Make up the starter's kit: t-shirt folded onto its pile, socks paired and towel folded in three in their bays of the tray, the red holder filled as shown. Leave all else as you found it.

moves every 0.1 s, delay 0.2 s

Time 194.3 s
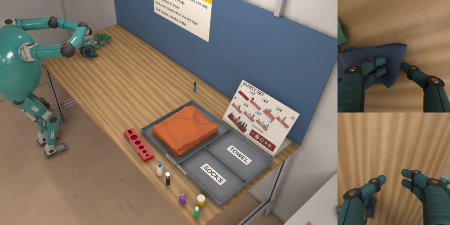C543 R350825769500600500433500426030t500476646i512523647m488523647e340770695 L339866833496599513531514406030t500524645i512477646m488477646e270798847

Lt500501500
L500504501
Li500501501
hold
L500504500
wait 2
L500505501t500497499i500503499m500503499
L499505502t500493498i500506498m500506498
L499505503t500487496i500511497m500510497
R500500501 L499504503t500482493i500515495m500514496
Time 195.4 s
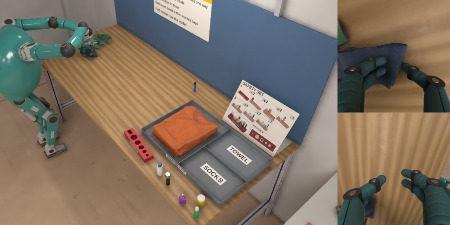C543 R350826769500600500433500426030t500476646i512523647m488523647e340771695 L339866833496599513531514406028t500523645i512478646m488478646e270798847

Lt500483493i500515496m500514496
R500500500 L499504501t500488495i500512497m500512497
L499503501t500492497i500509498m500509498
L499503502t500492497
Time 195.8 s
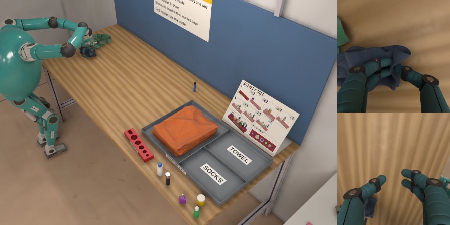C543 R350826769500600500433500426030t500476646i512523647m488523647e340771695 L338866834496599514531514406002t500508640i512489643m488489642e270799848

Lt500490497i500509497m500509498
L499504502t500490496i500510497
L499504503t500489496m500509497
L499504504t500488495i500511496m500510496
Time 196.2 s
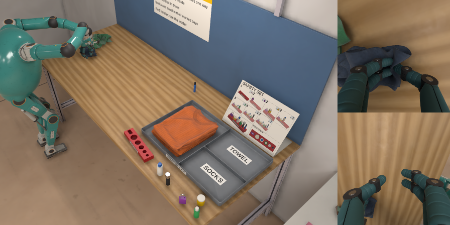C543 R350825769500600500433500426030t500476646i512523647m488523647e340771695 L338866834496599513531514406000t500508641i512490643m488491643e270798849

L499504503i500511496
Lm500510496
Lt500487494i500512496
Lm500511496
hold
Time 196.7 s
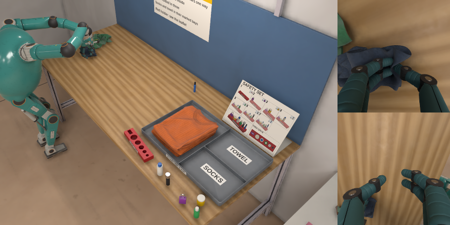C543 R350826769500600500433500426030t500476646i512523647m488523647e340771695 L338866835496599513531514406000t500507642i512491644m488492644e269798849

Li500512495
Lt500486493m500511496
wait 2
L499502502i500513495
L499498502499499500500
L499493503m500511495
L498489503499499499500
L497487503498498499500t500485493i500513494m500511495
L497487504498497499500m500511495
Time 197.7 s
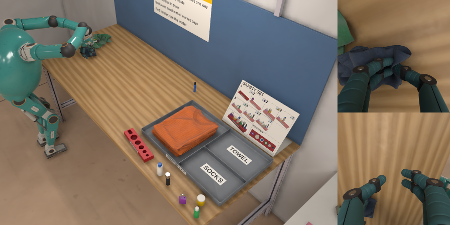C543 R350826769500600500433500426030t500476646i512523647m488523647e340771695 L338864836496599512532513406000t500507642i512491645m488493644e269797851

L497487504497497499500
L496487505497496499500i500514494m500512495
L495488506497494499500t500485492
L495488507497494499500
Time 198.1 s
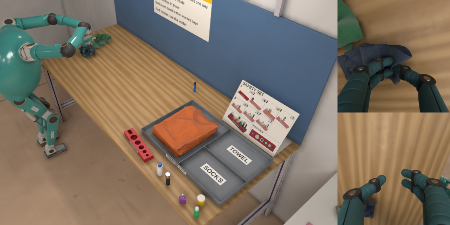C543 R350825769500600500433500426030t500476646i512523647m488523647e340770695 L336858837497600509535510407000t500507643i512491645m488493644e267794855

L494488508497494499500
L493489509497494499500
L493491509496495499500
L493492509496495499500
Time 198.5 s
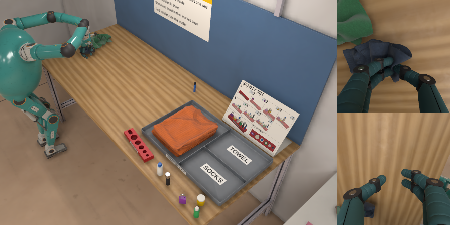C543 R350825769500600500433500426030t500476646i512523647m488523647e340770695 L334853840499600505543505410000t500507643i512491645m488493644e264792861

L492492510498494499500
L492493510500494500500
L492493510500494501500
L492493510500494500500
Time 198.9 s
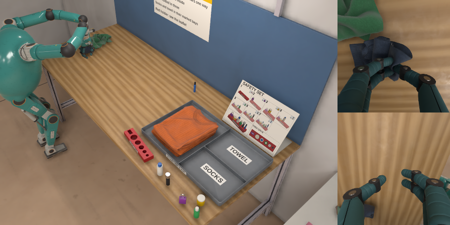C543 R350826769500600500433500426030t500476646i512523647m488523647e340771695 L331849844500600500551500414000t500507643i512492645m488493644e259790867

L491493510500494500500
L491494512500493500500
L491496511500494500500
L491498511499494500500
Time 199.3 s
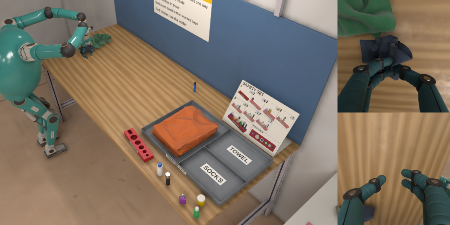C543 R350826769500600500433500426030t500476646i512523647m488523647e340771695 L327846849500600500559500419000t500507643i512492645m488494644e256788872

L491500511498494500500
L491502511498494499500
L491504512497494498500
L490505512496493498500
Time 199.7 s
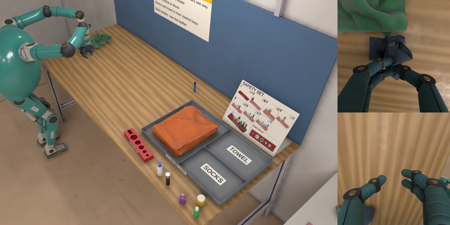C543 R350826769500600500433500426030t500476646i512523647m488523647e340771695 L323844854500600499566499425000t500507643i512492645m488494644e251788876

L490507511496493498500i500514494
L491508510497494497500
L492509509497494497500
L493509509497494497500
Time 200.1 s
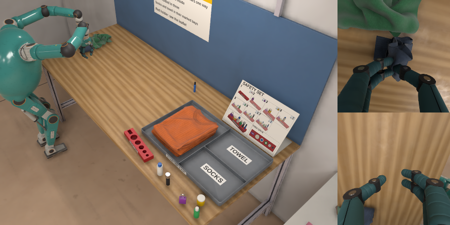C543 R350826769500600500433500426030t500476646i512523647m488523647e340771695 L319847859504600494573493432000t500507643i512492645m488494644e245790882

L493510508497495497500t500484492
L494511507497496496500
L495512507497496496500m500512495
L495511506497496497500t500484491i500515493
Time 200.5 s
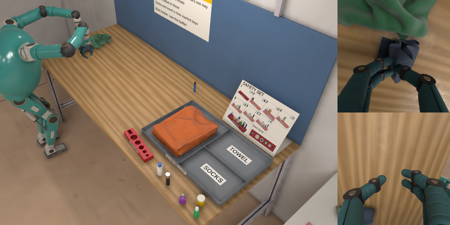C543 R350826769500600500433500426030t500476646i512523647m488523647e340771695 L316851863509599490578487439000t500507643i512492645m488494644e238793887

L497509504498497498500
L498506502499498499500
L499503501t500483491
hold
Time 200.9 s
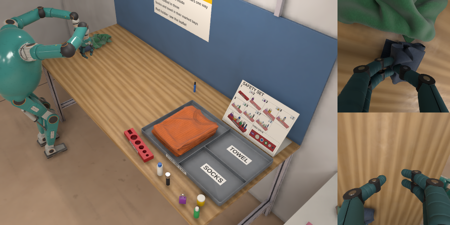C543 R350826769500600500433500426030t500476646i512523647m488523647e340771695 L315855865515598487581480444000t500507643i512492645m488494645e233796890

hold
hold
Lm500513494
hold
L499501500
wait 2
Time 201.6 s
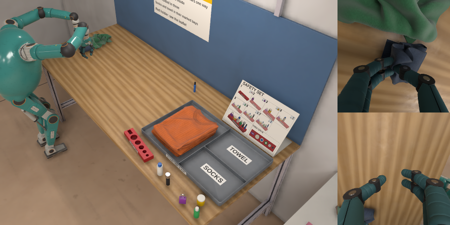C543 R350826769500600500433500426030t500476646i512523647m488523647e340771695 L314856865515598487581480445000t500507643i512492646m488494645e232797890

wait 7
L500500501t500485492i500514494m500511495
L499500502t500493496i500507497m500504498
L498500503t500505501i500497500m500494501
L497501503t500508502i500494501m500492502
L496501504t500513502i500489501m500487502
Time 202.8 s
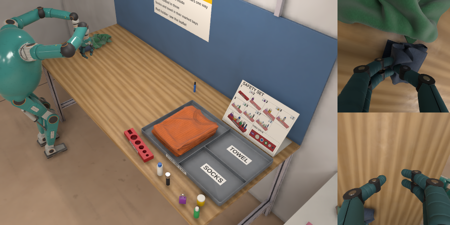C543 R350826769500600500433500426030t500476646i512523647m488523647e340771695 L314856866515598487581480445000t500507643i512492646m488494645e232797890

L496501505t500509502i500493501m500492502
L495501506t500508500i500492500m500492500
L495501507t500503500i500496500m500497500
L494501508t500505500i500495500m500495500
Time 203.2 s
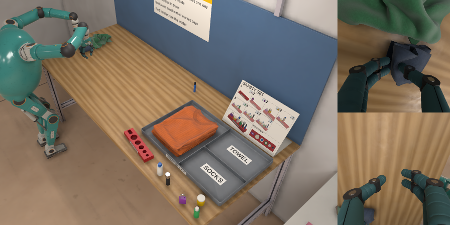C543 R350826769500600500433500426030t500476646i512523647m488523647e340771695 L312857868515598487581480445018t500518646i512483647m488483647e230797891

L493501508i500496500m500496500
L492501509t500504500i500496500m500496500
L492501510t500503500i500497500m500496500
L493500510i500497500
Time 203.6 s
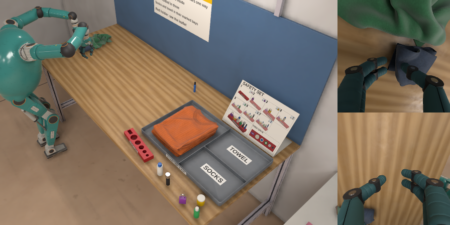C543 R350826769500600500433500426030t500476646i512523647m488523647e340771695 L310857871515598487581480445028t500523646i512478647m488478647e227797892

L493498509t500502500
L493495508
L494492507t500502500i500498500m500498500
L498485504
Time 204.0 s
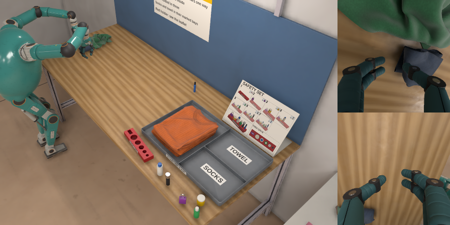C543 R350826769500600500433500426030t500476646i512523647m488523647e340771695 L306857875515598487581480445035t500526646i512475647m488475647e223797894

L502478498t500503500i500497500m500497500
L508473490
L514473482t500503500i500497500m500497500
L520477475499500500500t500503500i500497500m500497500
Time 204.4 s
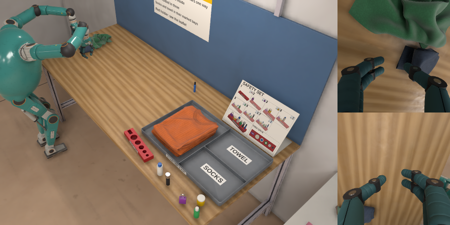C543 R350826769500600500433500426030t500476646i512523647m488523647e340771695 L305850877515598487581480445039t500528646i512473647m488473647e222794894

L523483472t500502500
L522490473
L518495478
L510499488
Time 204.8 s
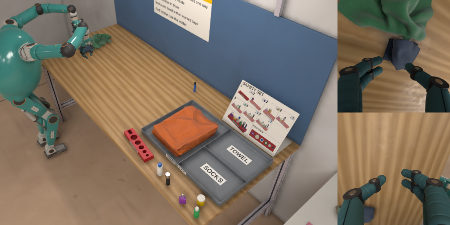C543 R350826769500600500433500426030t500476646i512523647m488523647e340771695 L313840866515598486581479445045t500532646i512470647m488470647e231790891

L503500496
hold
hold
hold
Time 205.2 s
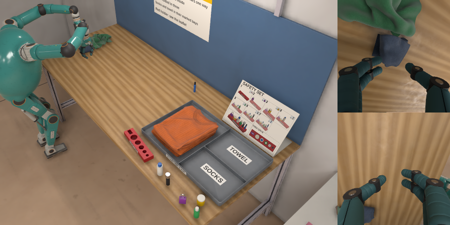C543 R350826769500600500433500426030t500476646i512523647m488523647e340771695 L318839860515598486581480445046t500532646i512469647m488469647e237789887

L501500499502501501500
L503500497504503503500
L505501495505505505500
L506503493507507506500t500499500i500501500m500501500
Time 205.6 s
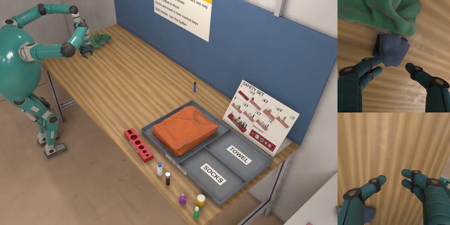C543 R350826769500600500433500426030t500476646i512523647m488523647e340771695 L318839860514598488581482444046t500532646i512469647m488469647e237789887

L507503493508508507500
L507504493508508507500
L506506493508508507500
L506508493508508508500
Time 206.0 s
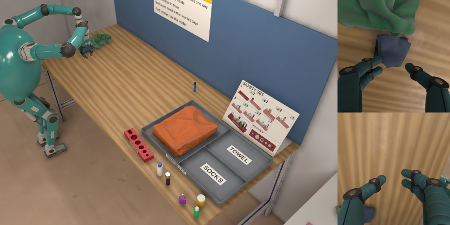C543 R350826769500600500433500426030t500476646i512523647m488523647e340771695 L321840857503600497575496434045t500531646i512470647m488470647e245787881

L506508493509508507500
L505509494509508507500t500499500i500501500m500501500
L505510495508508507500
L504511495508507507500
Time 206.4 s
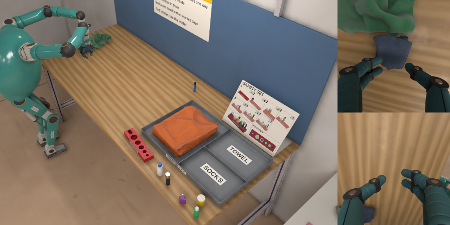C543 R350826769500600500433500426030t500476646i512523647m488523647e340771695 L323844855493599510566512426044t500531646i512470647m488470647e255786873

L503512495508507507500
L504512495507507506500
L503515496
L502519497501501501500
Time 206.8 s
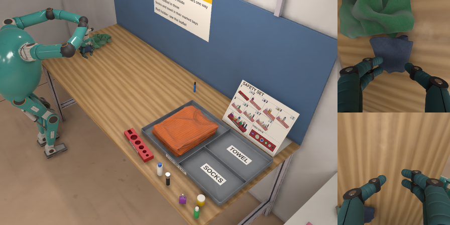C543 R350826769500600500433500426030t500476646i512523647m488523647e340771695 L324849853484596523555528422043t500530646i512471647m488471647e262788864

L501522499
L501522499
L501517499
L501511499
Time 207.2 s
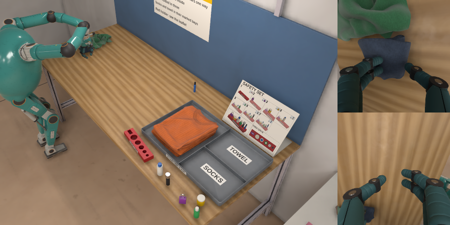C543 R350826769500600500433500426030t500476646i512523647m488523647e340771695 L325857852482595525553531421043t500530646i512471647m488471647e265792860

L500506499
hold
hold
hold
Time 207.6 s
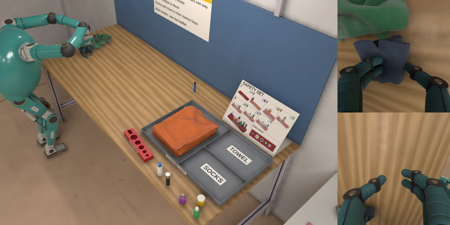C543 R350826769500600500433500426030t500476646i512523647m488523647e340771695 L326862851482595525553531421043t500530646i512471647m488471647e265795859

L500502500
L500504500
hold
hold
hold
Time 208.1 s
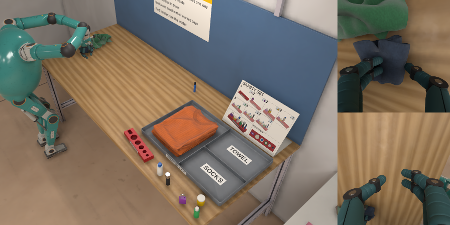C543 R350826769500600500433500426030t500476646i512523647m488523647e340771695 L325863851483595525553531421043t500530646i512471647m488471647e265795859

L500502500
L500504500
hold
Li500501499m500500499
L500501500
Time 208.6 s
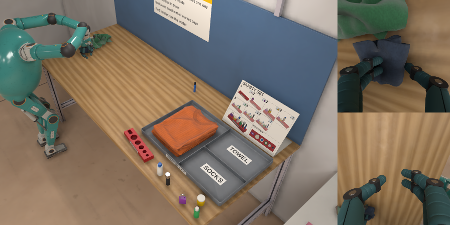C543 R350826769500600500433500426030t500476646i512523647m488523647e340771695 L326864851483595525553531421043t500530646i512471646m488470646e265796859

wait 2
L500502500i500501500m500501500
L500503500
L500504500
Li500501501
hold
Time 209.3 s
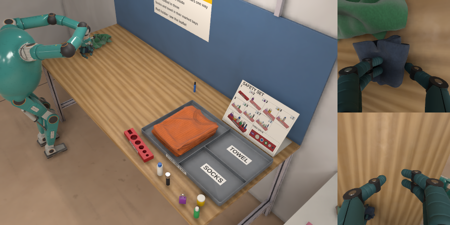C543 R350826769500600500433500426030t500476646i512523647m488523647e340771695 L326864851483595526553531421043t500530646i512471646m488470646e265796859

Lt500501500
Lm500502501
hold
L500504501
Li500502500
hold
Lt500502501
Lm500502499
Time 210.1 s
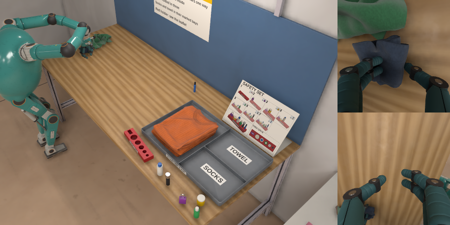C543 R350826769500600500433500426030t500476646i512523647m488523647e340771695 L326864851483595525553531421042t500529645i512470647m488471647e265796858

Lt500503500
Lt500503500i500503499
L499505501
Lt500503501m500502500
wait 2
Lt500501501i500501500m500501500
L499506502t500495499i500504499m500505499
Lt500488497i500510498m500510498
L498505503t500481494i500516496m500516496
Lt500481494i500517496m500517496
L499504501t500485495i500516496m500516496
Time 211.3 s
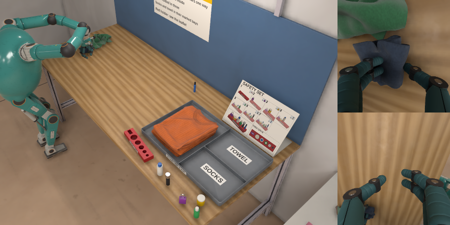C543 R350826769500600500433500426030t500476646i512523647m488523647e340771695 L325865852483595525553531421036t500525644i512473646m488473646e265797859

Lt500491498i500513498
L499504501t500494499i500511498m500510498
Lt500495499i500510498
L499505501t500495499i500510498
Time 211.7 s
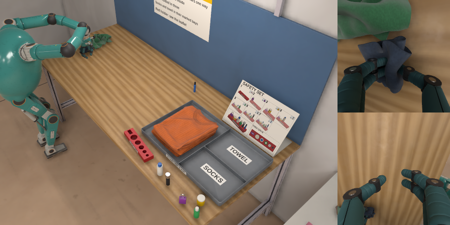C543 R350825769500600500433500426030t500476646i512523647m488523647e340770695 L325865852483595526553531421014t500512640i512481644m488482644e265797859

L499505501m500509498
L499505501t500491497i500511497m500511497
L499505502t500488495i500513496m500513496
L498505502t500487495i500514496m500514496
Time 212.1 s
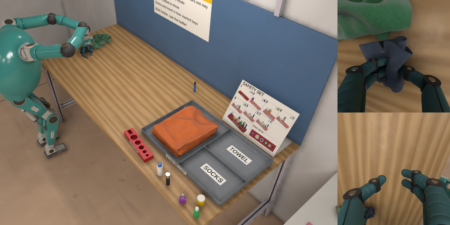C543 R350826769500600500433500426030t500476646i512523647m488523647e340771695 L325864853483595526553531421014t500513642i512482645m488483645e264796860

Lt500487494i500515495m500514495
L499506501t500487494i500515495m500515495
Lt500486494i500515495
hold
